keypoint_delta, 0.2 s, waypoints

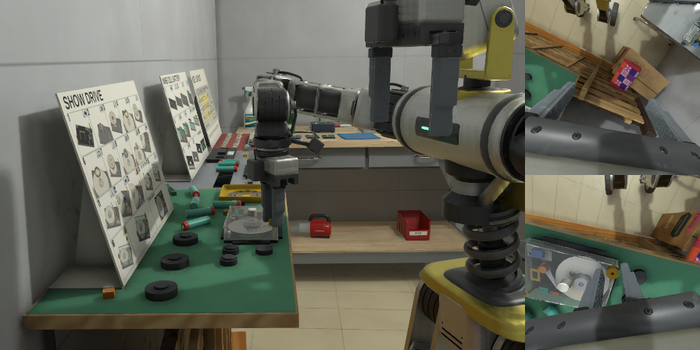R 15 292 936, 0 100 0, 45 0 -89, 27. L 153 64 557, 0 100 0, 27 0 -96, 110. Base. Camera 1348, 0 22 98, 100 2 0

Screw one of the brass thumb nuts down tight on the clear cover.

R500500500482500484517500516 L500500500 B500500500
